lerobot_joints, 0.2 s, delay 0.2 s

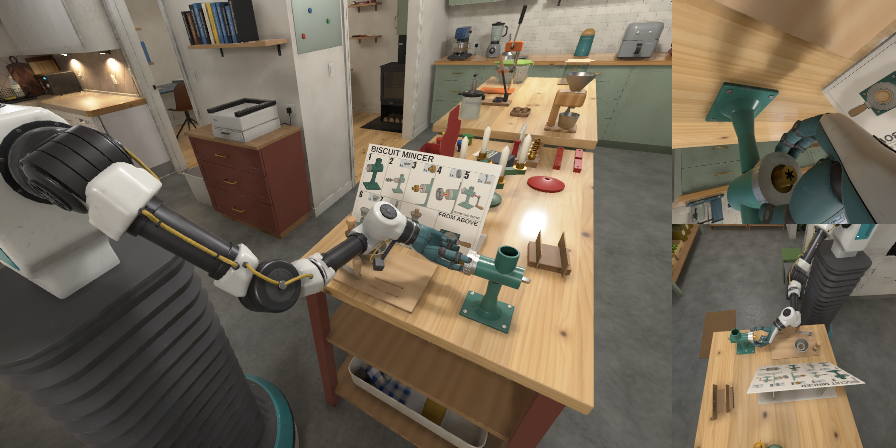R joints 16 35 65 -27 -59 -56, 428 -692 993, -12 -99 -1, 62 -7 -78, 53, tips 15 12 124, 25 78 125, 7 80 125, -10 43 56, -22 41 51. Torso joints 448. Base. Camera -173 -700 1492, 71 42 -56, 46 -89 -8
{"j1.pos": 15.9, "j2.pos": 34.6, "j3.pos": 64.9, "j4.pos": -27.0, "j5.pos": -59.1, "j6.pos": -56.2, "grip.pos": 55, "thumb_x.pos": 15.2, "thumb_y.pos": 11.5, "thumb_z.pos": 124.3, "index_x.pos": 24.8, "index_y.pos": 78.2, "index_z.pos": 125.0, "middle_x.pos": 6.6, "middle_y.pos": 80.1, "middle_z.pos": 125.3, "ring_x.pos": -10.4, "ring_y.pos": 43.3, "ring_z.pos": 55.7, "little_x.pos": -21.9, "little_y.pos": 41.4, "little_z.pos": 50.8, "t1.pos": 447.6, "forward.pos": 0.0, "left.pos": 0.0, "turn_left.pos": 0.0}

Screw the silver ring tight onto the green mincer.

{"j1.pos": 15.7, "j2.pos": 34.6, "j3.pos": 65.0, "j4.pos": -27.3, "j5.pos": -58.8, "j6.pos": -55.5, "grip.pos": 81, "thumb_x.pos": 15.1, "thumb_y.pos": -0.7, "thumb_z.pos": 124.3, "index_x.pos": 23.9, "index_y.pos": 92.8, "index_z.pos": 125.2, "middle_x.pos": 6.8, "middle_y.pos": 93.1, "middle_z.pos": 125.3, "ring_x.pos": -10.4, "ring_y.pos": 41.8, "ring_z.pos": 59.7, "little_x.pos": -20.9, "little_y.pos": 39.4, "little_z.pos": 54.3, "t1.pos": 447.6, "forward.pos": -0.1, "left.pos": 0.0, "turn_left.pos": 0.0}
